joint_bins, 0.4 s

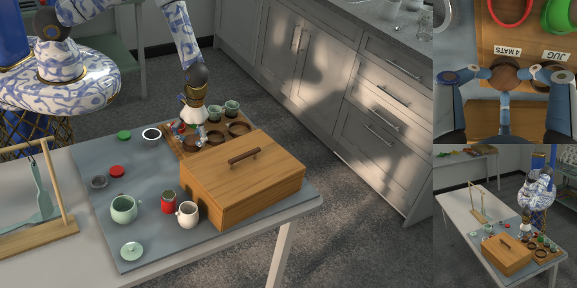R joints -39 59 -38 102 52 40 -58, 511 81 64, -2 -2 -100, 87 49 -3, 48, tips 0 -33 136, 28 15 134, -27 16 134. Torso joints 590. Base. Camera 997 -916 979, -28 71 -64, 91 42 6

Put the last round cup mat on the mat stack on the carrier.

128 129 129 128 128 128 128 94 128 122 131 134 132 132 122 131 133 128 128 128 128
